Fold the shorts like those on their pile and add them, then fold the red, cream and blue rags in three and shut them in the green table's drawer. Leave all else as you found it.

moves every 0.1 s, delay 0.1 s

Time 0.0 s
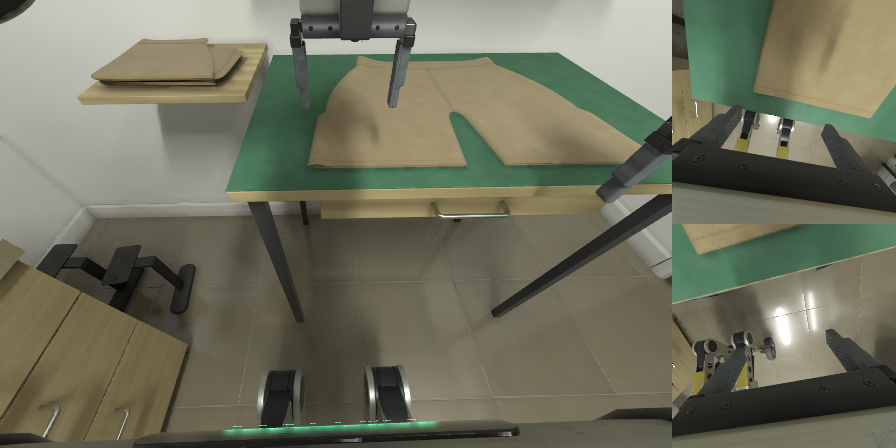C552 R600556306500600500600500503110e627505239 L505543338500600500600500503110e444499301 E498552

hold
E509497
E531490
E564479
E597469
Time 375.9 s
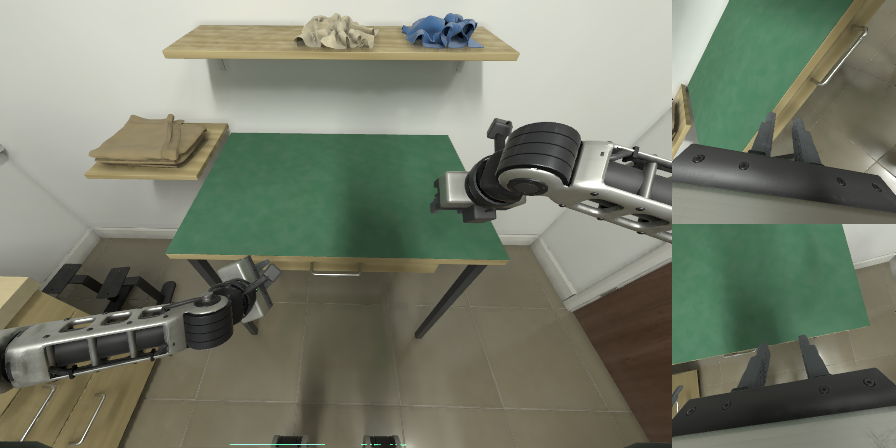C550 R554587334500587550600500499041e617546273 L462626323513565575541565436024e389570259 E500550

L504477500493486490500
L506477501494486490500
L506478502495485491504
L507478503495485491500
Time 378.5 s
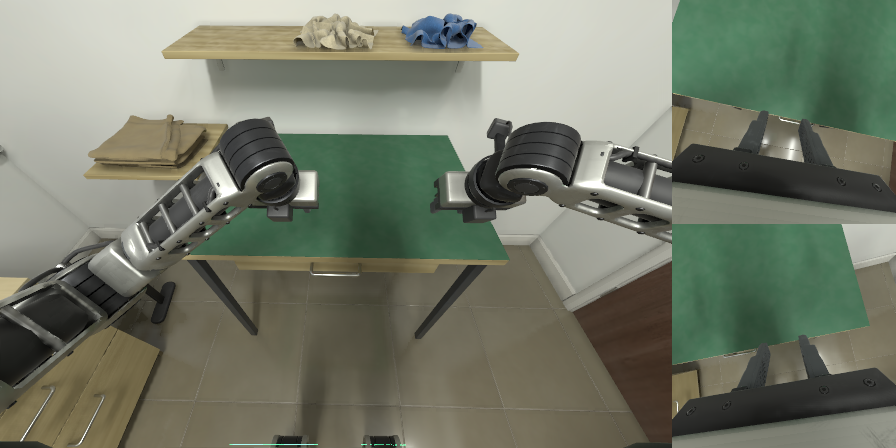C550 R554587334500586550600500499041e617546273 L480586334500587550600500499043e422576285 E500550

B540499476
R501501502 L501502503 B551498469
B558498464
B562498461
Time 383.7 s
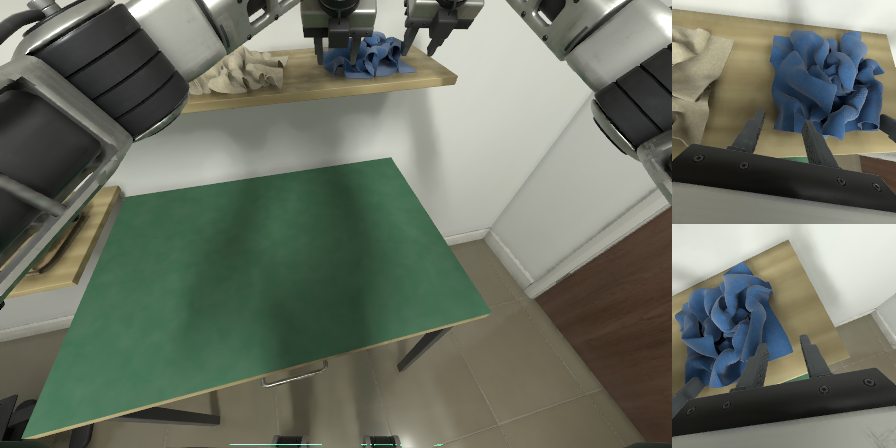C550 R541541401493579561600503507044e574523306 L501542392498579561600500504052e455519307 E500550

R496509505 L499508503
R498504502 L500504501
L500502500
hold
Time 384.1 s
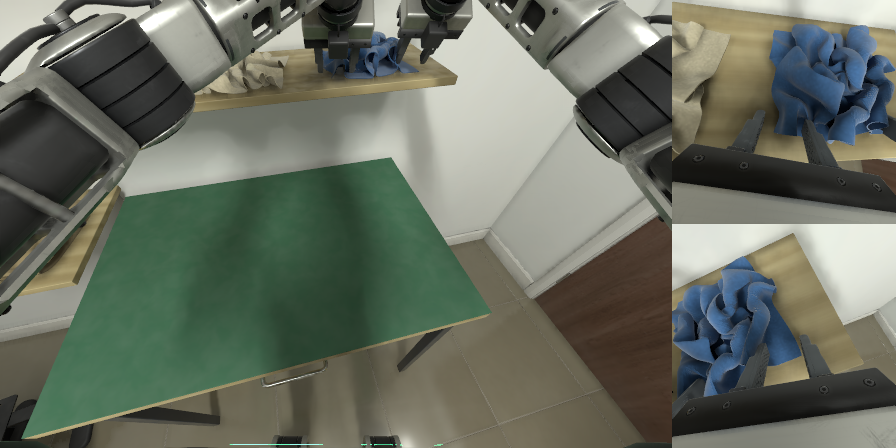C550 R540545403493579561600503507044e571525307 L500546393498579562600500504052e455521307 E500550

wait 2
R501501500
R501502500
R500504500 L500501500
R500505500 L500502500
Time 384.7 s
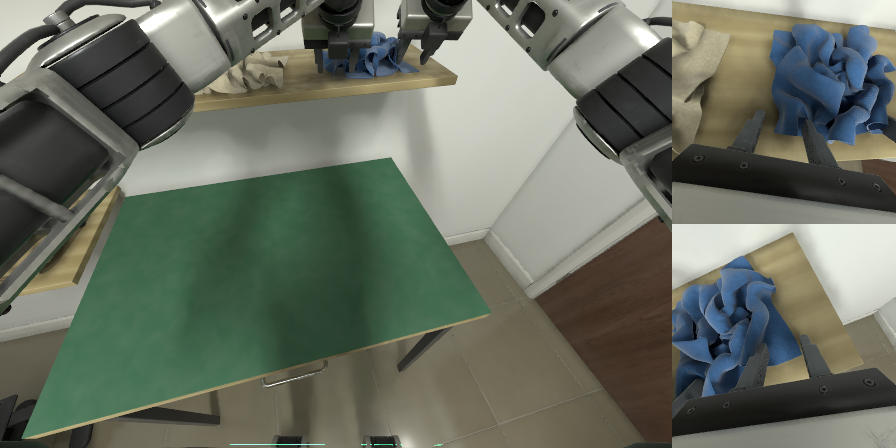C550 R540545403493579561600503507044e571525307 L500546393498579562600500504052e455521307 E500550

R500505500 L500502500
R500505500 L500501500
R500505500 L500501500
R500505500 L500502500
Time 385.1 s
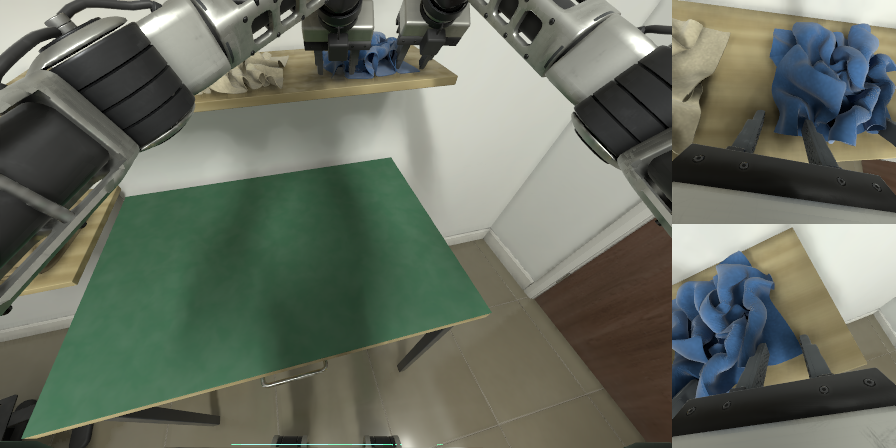C550 R540548403493579561600503507043e572526307 L500546393498579562600500504052e455522307 E500550

R500506500
hold
R500501500
hold
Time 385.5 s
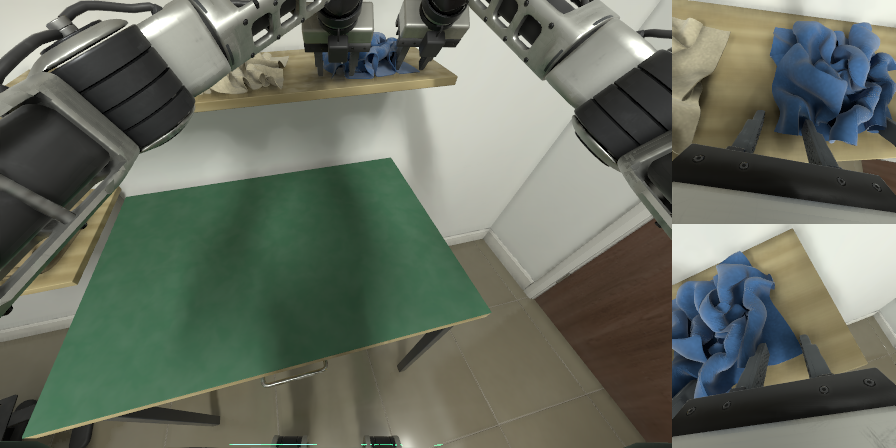C550 R540548403493578562600503507043e573527307 L500547393498579562600500504052e455522308 E500550

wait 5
R500502500
R500503500
R500504500
R500505500499500501494
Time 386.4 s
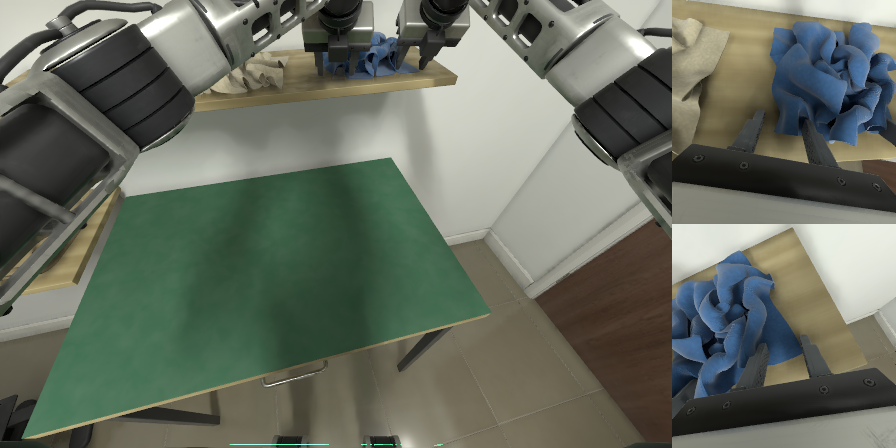C550 R540548403493578562600503507044e572527307 L500547393498579562600500504052e455522308 E500550

R499505500
L500501500
R499506500
R499506500499500500494
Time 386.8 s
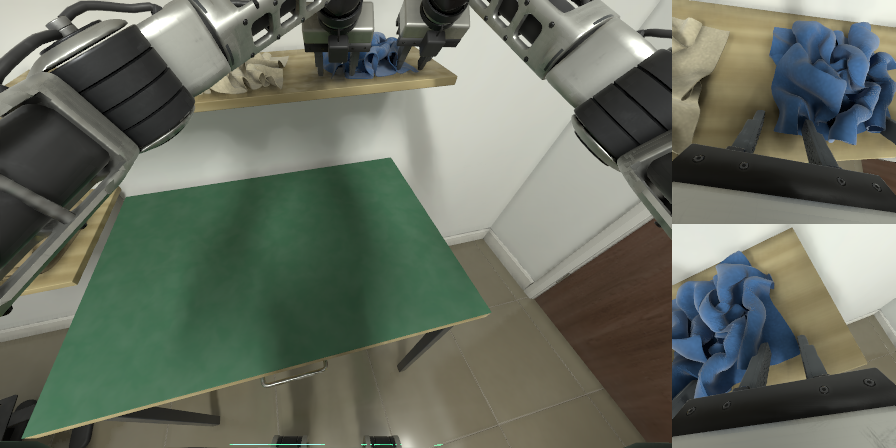C550 R540548403493578562600504507038e572527307 L500547393498579562600500504052e455522308 E500550

hold
R498506500499500500495
hold
R497505500498500501494
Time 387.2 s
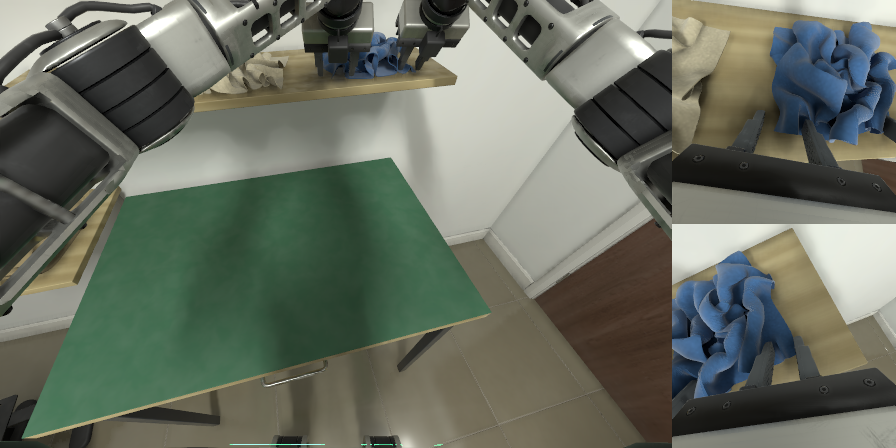C550 R540548403493578562600503507028e572527307 L500547393498579562600500504052e455522308 E500550

hold
R498506500499500500494
R498506500
hold
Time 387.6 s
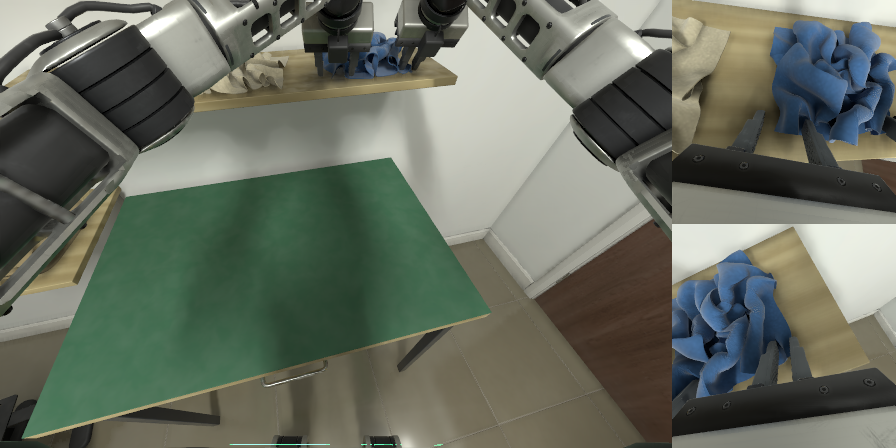C550 R539548403493578562600503507016e572527307 L500547393498579562600500504052e455522308 E500550

hold
R499505500499500501495
R498506500
R499506500499500500494
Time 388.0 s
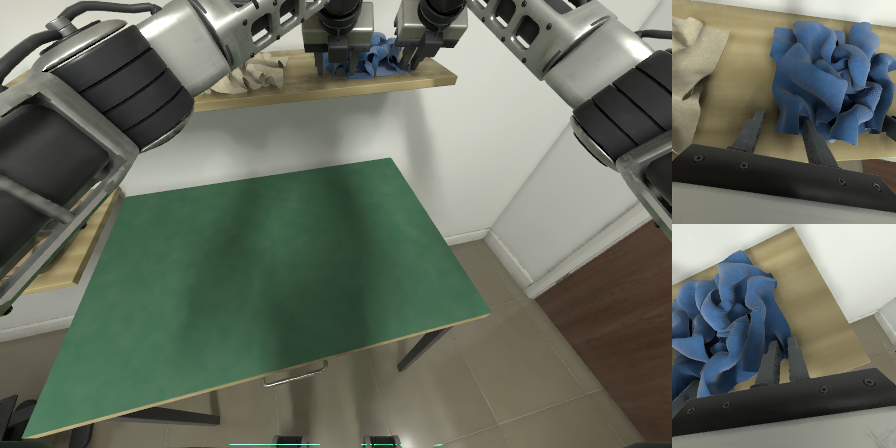C550 R539548403493578562600504507012e572527307 L500547393498579562600500504052e455522308 E500550

R499506500498500500494
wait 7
R500505500
hold
hold
R500506500
hold
hold
hold
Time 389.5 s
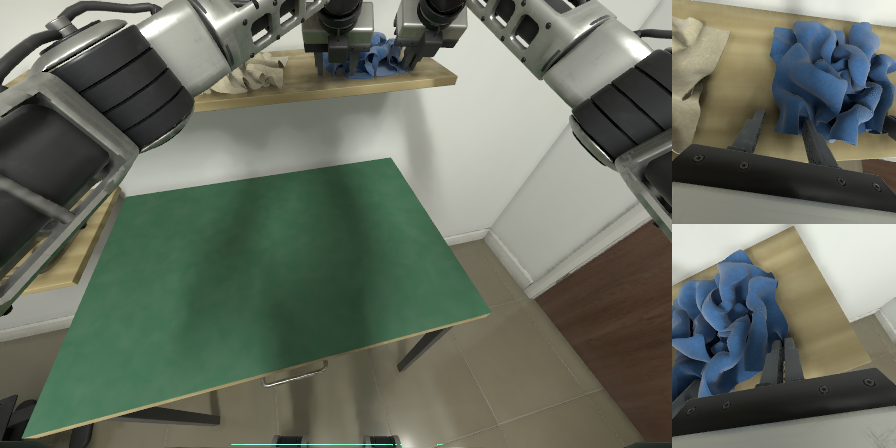C550 R539548403493578562600504506004e572527307 L500547393498579562600500504052e455522308 E500550

hold
hold
R500505500
hold
hold
R500506500
hold
hold
hold
hold
hold
R500505500
hold
hold
R500506500
hold
hold
hold
hold
hold
hold
R500505500
hold
hold
R500506500
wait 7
R500505500
hold
hold
R500506500
hold
hold
L501501502500500500484
L501501502500500500468
L501500502
L501500501500500499490
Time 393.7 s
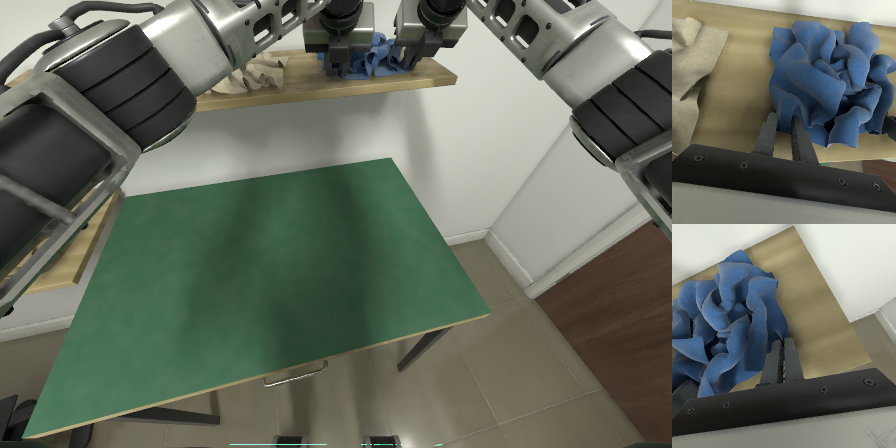C550 R539548403493578562600504506004e572527307 L501547393498579562600500504020e455522308 E500550

L501500501500500499490
L501501501500500500494
L501501501500500500494
L501501501500500500495
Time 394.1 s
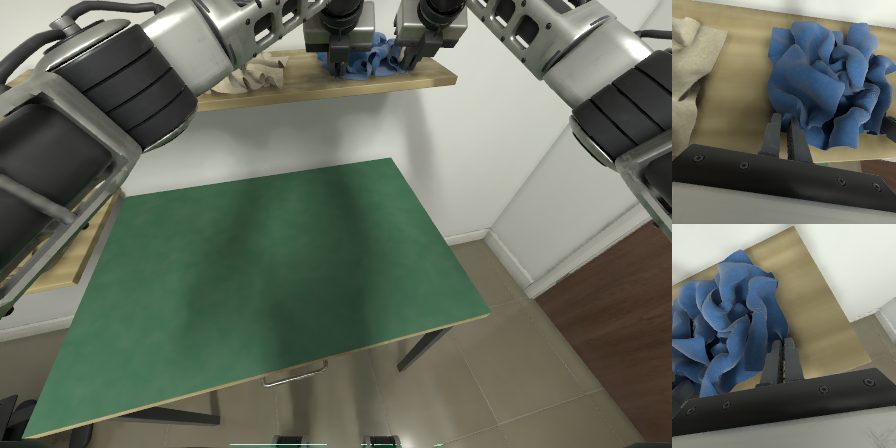C550 R539548403493578562600504506004e572527307 L501547393498579562600500503011e455522308 E500550

L500501501500499500495
L500500501500500500495
hold
hold
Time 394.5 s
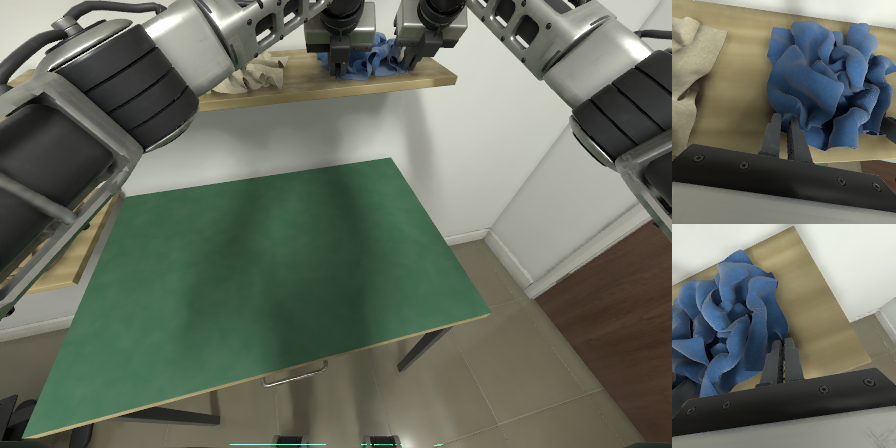C550 R539548403493578562600504506004e572527307 L501547393498579562600499504011e456522307 E500550

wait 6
L500501501
hold
hold
L500501501
hold
R500501501500500500500
R500501500499499500500
hold
R500501500499499499495
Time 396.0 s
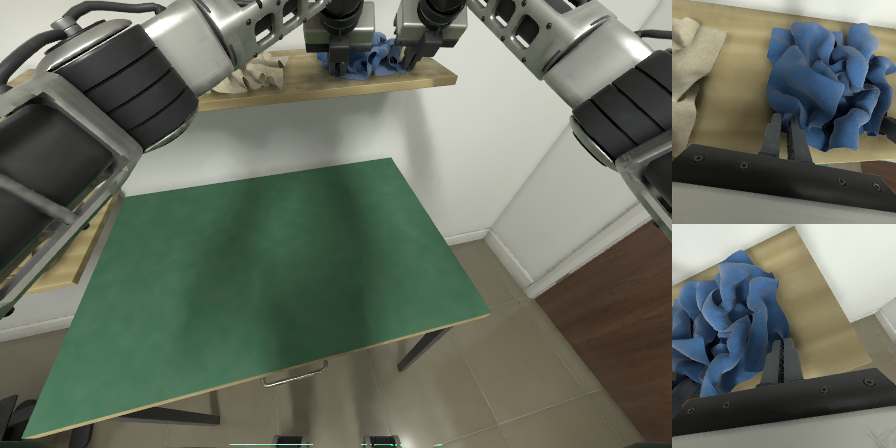C550 R539548403493578562600504507003e572527307 L501547393498579562600499504010e456522307 E500550

hold
R500501500499500500500
hold
hold
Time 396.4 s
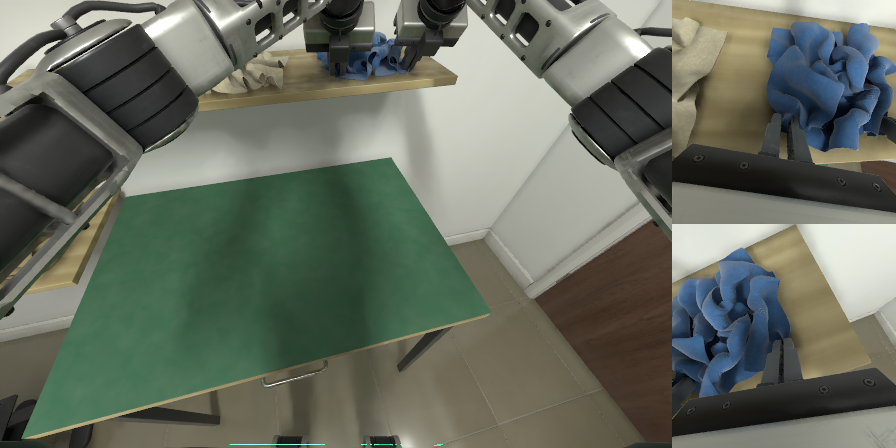C550 R539548403493579561600503508002e571527307 L501547393498579562600499504010e456522307 E500550

hold
hold
R502497499501500500500 L500496498
R504491496502500499500 L500491495501499501500
R507482493503500499500 L500483491502499501500
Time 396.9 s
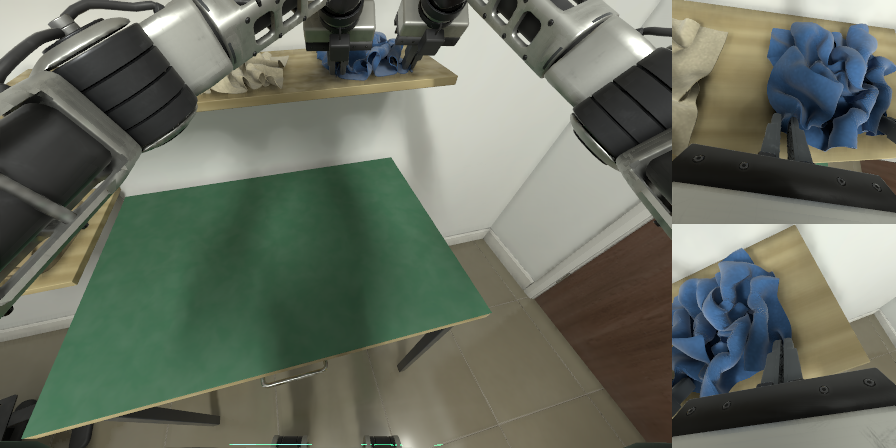C550 R539547402493579561600503508002e572527307 L501546393498579562600499504010e456522307 E500550

R508475490503500499500 L500478487503500500500
R510472488504500499500 L499474484503500500500
R510471486505500498500 L498472482504500501500
R510472485505500499500 L499472480504500501500
